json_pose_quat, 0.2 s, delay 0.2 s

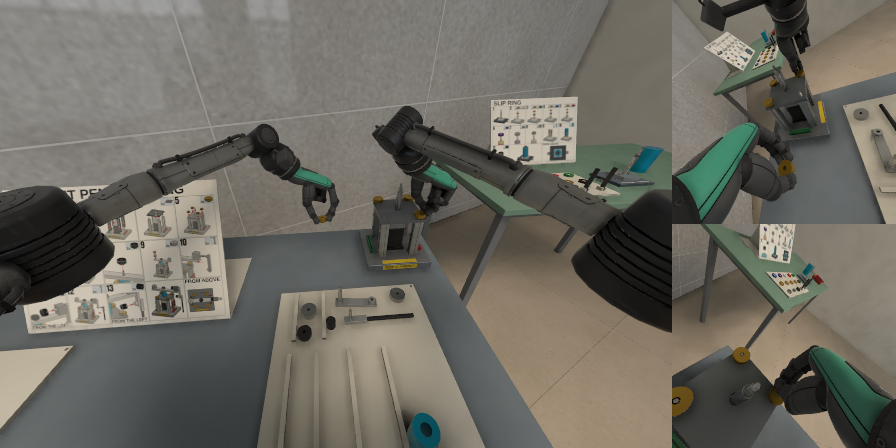R 685 -146 921, 0 -1 -100, 42 -91 1, 0, tips 25 53 117, 20 58 125, 5 54 123, -10 43 56, -22 42 51. L 671 98 901, -13 -10 -99, -55 83 -1, 17, tips 14 -29 125, 23 -59 125, 6 -62 125, -10 -43 56, -22 -42 51. Base. Head 6 21. Camera 204 9 1208, 81 10 -57, 10 -99 -3
{"right": {"position": [0.685, -0.146, 0.921], "rotation": [0.004, 0.976, 0.218, 0.001], "gripper": 0.000, "thumb": [0.025, 0.053, 0.117], "index": [0.020, 0.058, 0.125], "middle": [0.005, 0.054, 0.123], "ring": [-0.010, 0.043, 0.056], "little": [-0.022, 0.042, 0.051]}, "left": {"position": [0.671, 0.098, 0.901], "rotation": [0.078, 0.288, -0.954, 0.028], "gripper": 0.017, "thumb": [0.014, -0.029, 0.125], "index": [0.023, -0.059, 0.125], "middle": [0.006, -0.062, 0.125], "ring": [-0.010, -0.043, 0.056], "little": [-0.022, -0.042, 0.051]}, "base": [0.000, 0.000, 0.000], "head": [0.107, 0.362]}

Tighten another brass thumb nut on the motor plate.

{"right": {"position": [0.683, -0.140, 0.921], "rotation": [0.001, 0.975, 0.222, -0.001], "gripper": 0.031, "thumb": [0.015, 0.022, 0.125], "index": [0.023, 0.072, 0.126], "middle": [0.006, 0.072, 0.126], "ring": [-0.010, 0.040, 0.064], "little": [-0.021, 0.039, 0.057]}, "left": {"position": [0.670, 0.100, 0.901], "rotation": [0.078, 0.288, -0.954, 0.029], "gripper": 0.002, "thumb": [0.014, -0.041, 0.122], "index": [0.023, -0.056, 0.124], "middle": [0.005, -0.053, 0.121], "ring": [-0.010, -0.044, 0.055], "little": [-0.021, -0.041, 0.051]}, "base": [0.000, 0.000, 0.001]}
